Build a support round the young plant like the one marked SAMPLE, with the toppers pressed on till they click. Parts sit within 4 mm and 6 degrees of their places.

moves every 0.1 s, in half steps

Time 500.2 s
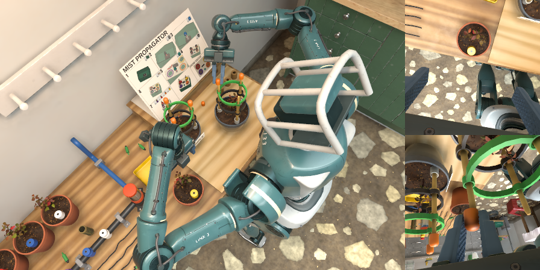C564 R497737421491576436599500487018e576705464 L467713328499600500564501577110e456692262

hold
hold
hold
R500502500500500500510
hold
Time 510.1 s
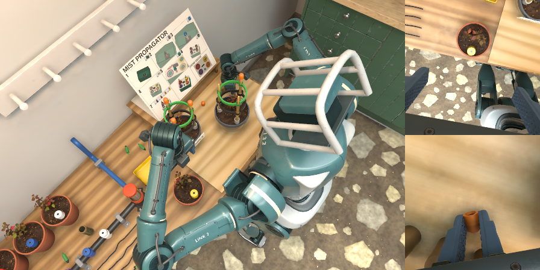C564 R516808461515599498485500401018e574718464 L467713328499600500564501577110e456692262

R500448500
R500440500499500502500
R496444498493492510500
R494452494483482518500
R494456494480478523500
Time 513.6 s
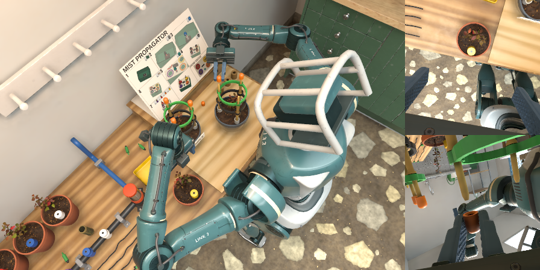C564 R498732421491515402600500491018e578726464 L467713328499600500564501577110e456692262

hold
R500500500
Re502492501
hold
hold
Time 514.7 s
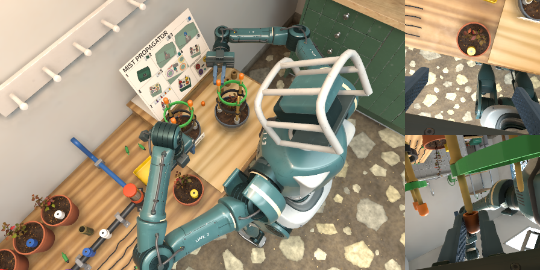C564 R498736420491515402600500491018e578727464 L467713328499600500564501577110e456692262

R500532500
R500534500
R502536501
R501540503504500497500
R499528502
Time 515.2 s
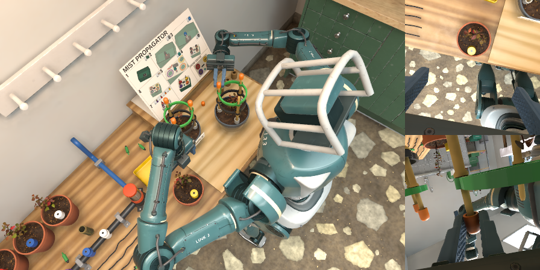C564 R498739420491512401600502491019e578730463 L467713327499600500564501577110e456692262

R499512502
R499508502
hold
hold
hold
R499500502500500500500
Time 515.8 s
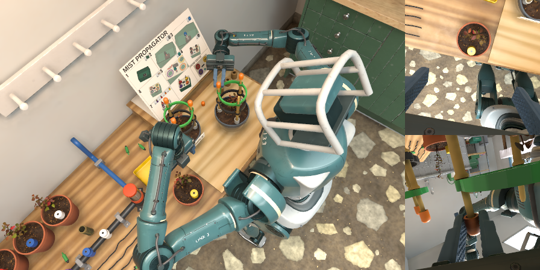C564 R498740420491514401600501491018e578729464 L467713328499600500564501577110e456692262

hold
hold
hold
R500500500500500500516
hold
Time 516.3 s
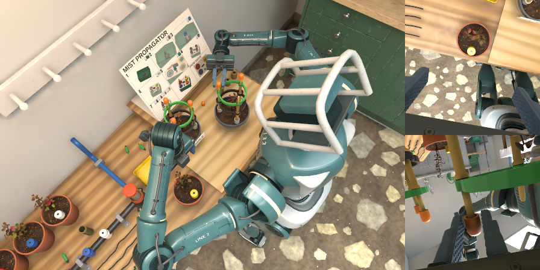C564 R498740420491513401600501491028e578730464 L467713328499600500564501577110e456692262

hold
hold
hold
hold
R500494500503500499500
R500484500
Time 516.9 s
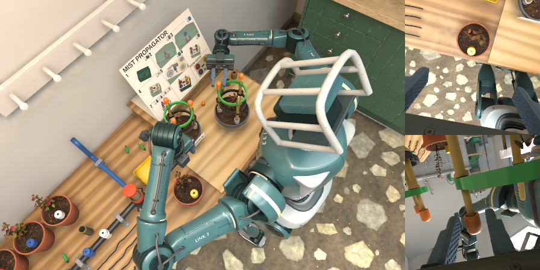C564 R498739420491514401600500491034e578729464 L467713328499600500564501577110e456692262

R500472500503500499500
R499464502503500499500
R495462509512500500500
R489468519521498500500
R480484532527496501500
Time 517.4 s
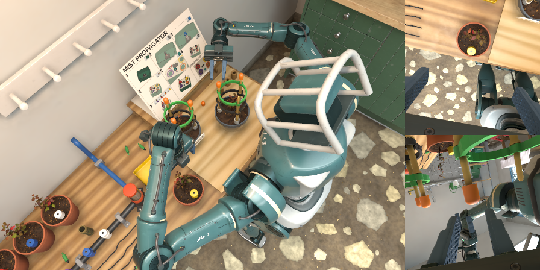C564 R497730423492525404600501492034e576723464 L467713328499600500564501577110e456692262

R472500539531496501500
R468518542533496502500
R469536540534494500500
R473554533536494501500
R477562526536496501500e471482491
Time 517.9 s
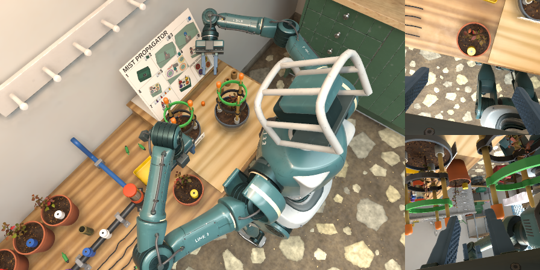C564 R489739433496553416600504497034e565716461 L467713328499600500564501577110e456692262

R480566521538496502500
R482568517538496500500
R486570513537496499500
R488570509536496501500
R488570509538496502500
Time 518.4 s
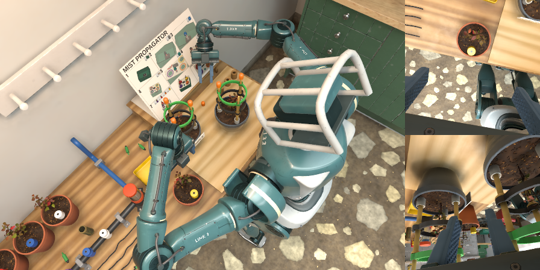C564 R485757437498579438600504502034e560714459 L467713328499600500564501577110e456692262

R490568510538494502500
R491568509537494499500
R492568507537496499500
R493568505536496501500
R492566507536496501500e488498493
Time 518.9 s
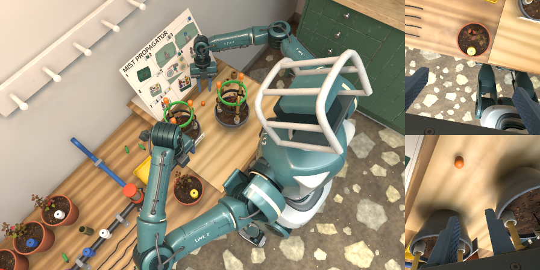C564 R482776439500595468600503508034e557715458 L467713328499600500564501577110e456692262

R490566506536494501500e481496489
R490564506538494502500
R492564507536496501500
R491562509531496501500
R490558506518498501500
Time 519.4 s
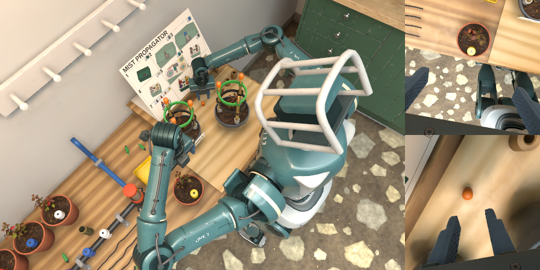C564 R479793441500600499599500513034e551716454 L467713328499600500564501577110e456692262

R492548502
R495528502
hold
hold
hold
hold
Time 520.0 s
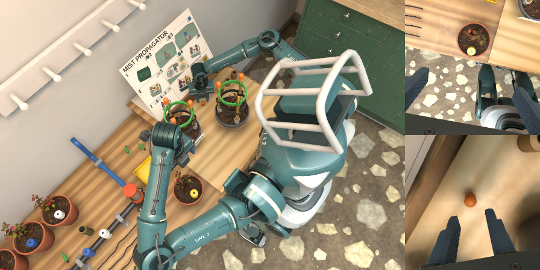C564 R478798441500600499599500513034e549719453 L467713328499600500564501577110e456692262

R499526511
R497550519502500501500
R498562512
R499554506
R499532502
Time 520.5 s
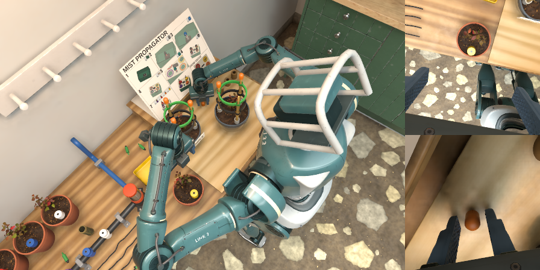C564 R478810444500600500599500513034e547726451 L467713328499600500564501577110e456692262

R500510500
R500500500500500500500
hold
R500500500500500500466
hold
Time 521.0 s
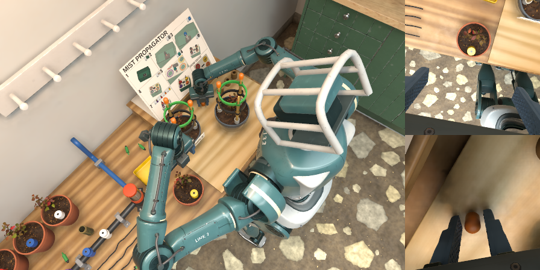C564 R478811444500600500599500513025e547727451 L467713328499600500564501577110e456692262

hold
hold
hold
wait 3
R500480500
R500458500
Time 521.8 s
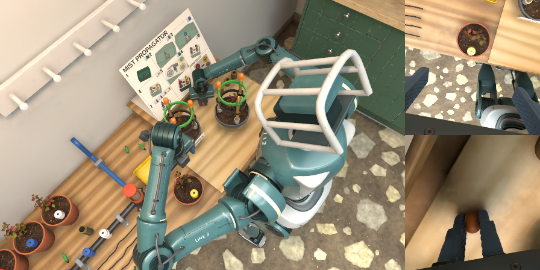C564 R478809444500600500599500513018e547726451 L467713328499600500564501577110e456692262

R502434501
R505418498
R512404500
R520398497e525438516 Le500500500
R527396496e532436517
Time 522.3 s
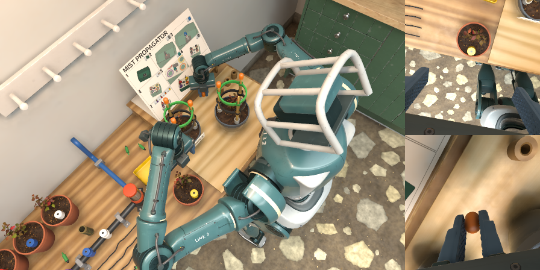C564 R480787444499600500599500513018e553713455 L467713328499600500564501577110e456692262

R532398495
R535398494
R539402491
R543404487
R547406485
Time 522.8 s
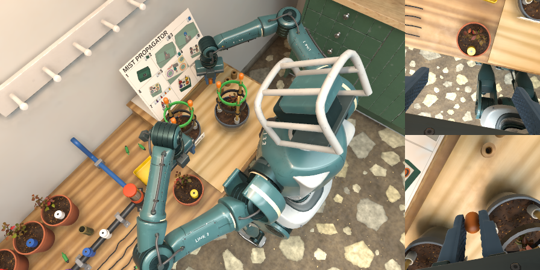C564 R490760441499600500599501513018e564699459 L467713328499600500564501577110e456692262

R552408480
R556412473e545454502
R557418463
R556426451
R554444434
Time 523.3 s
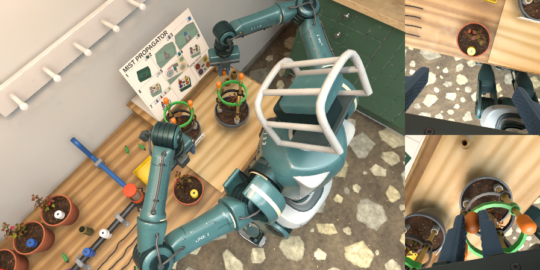C564 R505737433499600501599501513018e576688460 L467713328499600500564501577110e456692262

R551462419
R542486409e500472488
R534504407
R526512423
R520512447
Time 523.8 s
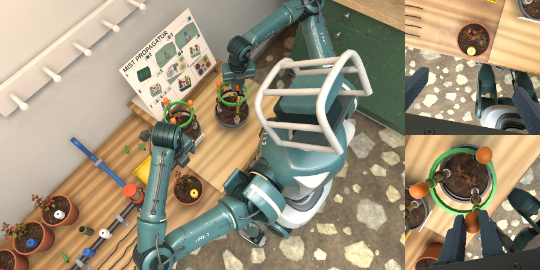C564 R516733410500600501599500513018e575682457 L467713328499600500564501577110e456692262

R510508473498500499500
hold
hold
R500500500
R500502500
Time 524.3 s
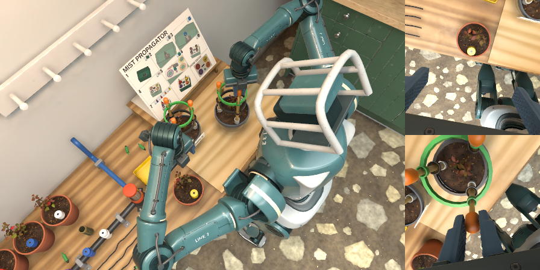C564 R517734407500600500599500513018e574681456 L467713328499600500564501577110e456692262

R499512497
R499522497
R498528499
R500530500
R500532500
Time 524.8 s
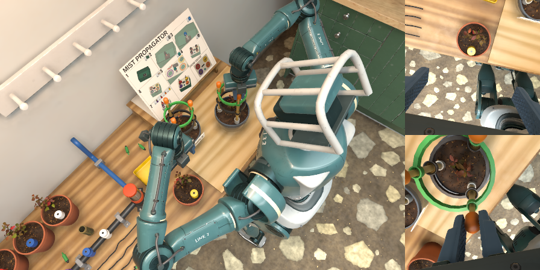C564 R517740406500600500599500513018e573684457 L467713328499600500564501577110e456692262

R500532500
R503534499
R502538501e496510503
R503524504e499504502
R501504503e500498500
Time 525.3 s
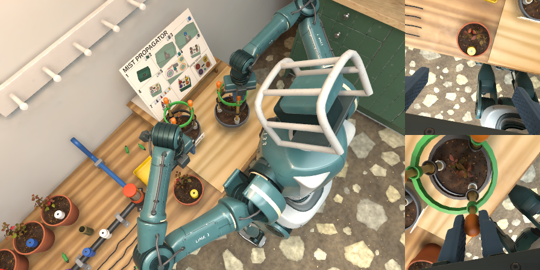C564 R517742406499600500599501513018e572684457 L467713328499600500564501577110e456692262

R502500501
hold
hold
hold
R499500502498500499516
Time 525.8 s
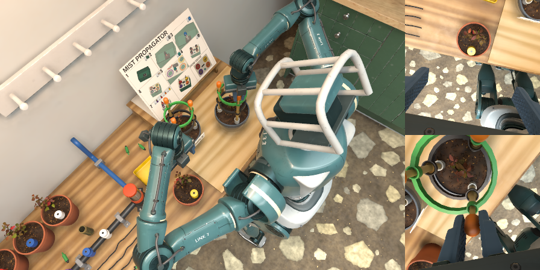C564 R517742406500600500599500513018e572684457 L467713328499600500564501577110e456692262

hold
R500500500
hold
hold
hold
R500478500500500500526
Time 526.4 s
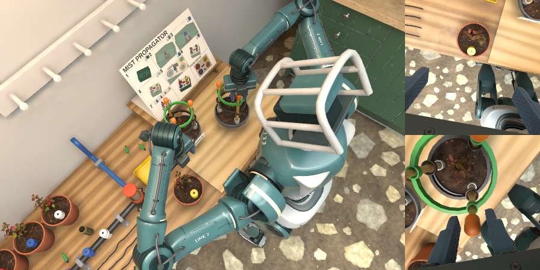C564 R517742406500600499599500513034e573684458 L467713328499600500564501577110e456692262

R501454498
R500438488
R496432477
R496428466e487456470
R496428457
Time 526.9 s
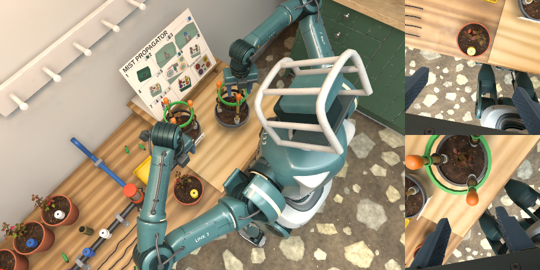C564 R516726402500600499599500513060e572677453 L467713328499600500564501577110e456692262

R496430452
R495436454
R497448464
R498464474
R498482487502500501500
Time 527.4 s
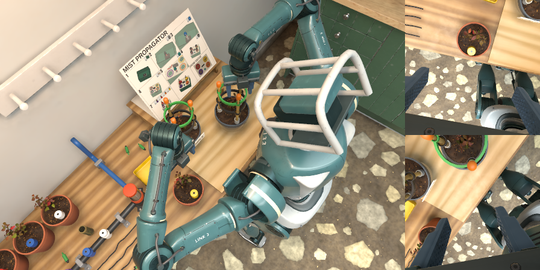C564 R516711391500600499599500513060e567668446 L467713328499600500564501577110e456692262

hold
R500500500
hold
hold
hold
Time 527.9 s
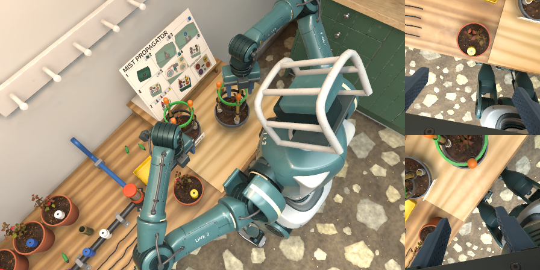C564 R516710391500600500599500513060e567667445 L467713328499600500564501577110e456692262

hold
hold
hold
hold
hold
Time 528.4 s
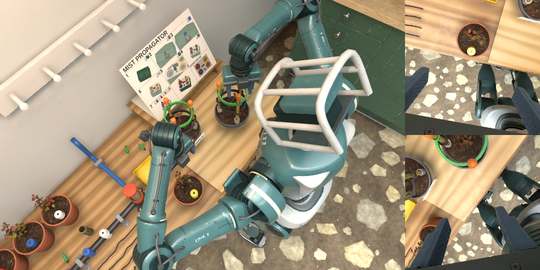C564 R516710391500600500599500513060e567667445 L467713328499600500564501577110e456692262

done
